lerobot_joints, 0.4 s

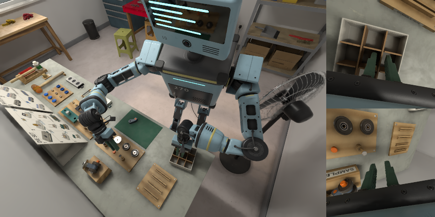R joints 81 55 -49 97 -89 77 -150, 551 -264 180, 22 50 -84, -13 87 48, 20. L joints 93 23 -98 119 46 -89 -81, 409 49 35, 36 0 -93, 0 -100 0, 20. Torso joints 440. Base. Camera 701 126 902, -53 -28 -80, -39 92 -7
{"right_j1.pos": 80.9, "right_j2.pos": 54.8, "right_j3.pos": -49.3, "right_j4.pos": 97.4, "right_j5.pos": -89.0, "right_j6.pos": 77.3, "right_j7.pos": -149.6, "right_grip.pos": 18, "left_j1.pos": 92.8, "left_j2.pos": 23.0, "left_j3.pos": -97.6, "left_j4.pos": 119.0, "left_j5.pos": 45.8, "left_j6.pos": -89.3, "left_j7.pos": -80.8, "left_grip.pos": 18, "t1.pos": 440.4, "forward.pos": 0.0, "left.pos": 0.0, "turn_left.pos": 0.0}

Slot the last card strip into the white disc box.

{"right_j1.pos": 80.9, "right_j2.pos": 54.8, "right_j3.pos": -49.3, "right_j4.pos": 97.4, "right_j5.pos": -89.0, "right_j6.pos": 77.3, "right_j7.pos": -149.6, "right_grip.pos": 18, "left_j1.pos": 93.8, "left_j2.pos": 23.1, "left_j3.pos": -96.6, "left_j4.pos": 120.1, "left_j5.pos": 47.3, "left_j6.pos": -90.4, "left_j7.pos": -80.9, "left_grip.pos": 18, "t1.pos": 440.5, "forward.pos": -0.1, "left.pos": 0.0, "turn_left.pos": 0.0}
